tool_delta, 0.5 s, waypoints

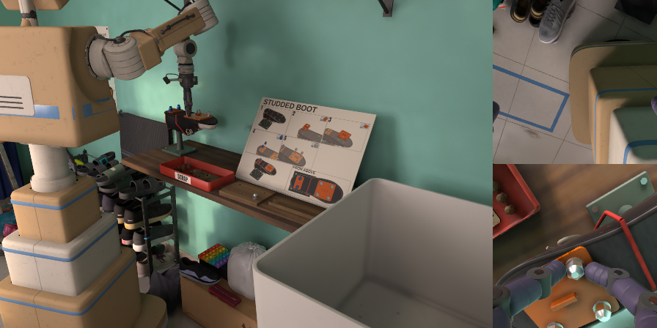R -223 329 1452, 0 100 0, -29 0 96, 15, tips 0 -16 146, 0 16 146. L -741 543 1419, 0 100 0, 97 0 -25, 126, tips 0 75 146, 0 -74 147. Base. Camera 1269, 0 35 94, 100 0 0

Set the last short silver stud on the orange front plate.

R518477468500500486504t500498500i500501500 L500500500 B500500500
